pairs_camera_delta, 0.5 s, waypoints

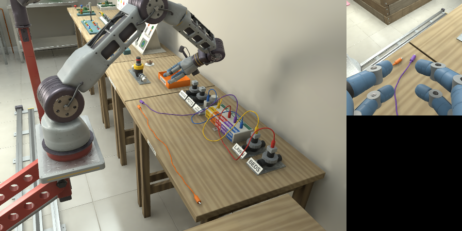R -15 -184 1403, -77 36 53, 33 -48 81, 28, tips 18 -22 147, 18 22 146, -18 22 147, -18 -22 146. Base. Camera 1602, 2 -86 -51

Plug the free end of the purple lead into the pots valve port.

position x=-63 y=-4 z=+55 rotation rx=+6.7 ry=+20.2 rz=+24.0 grip=-1 thumb thumb_x=+0 thumb_y=+0 thumb_z=+0 index index_x=+0 index_y=-1 index_z=+0 middle middle_x=+0 middle_y=-1 middle_z=+0 ring ring_x=+0 ring_y=+0 ring_z=+0 | base forward=+0 left=+0 turn_left=+0.0
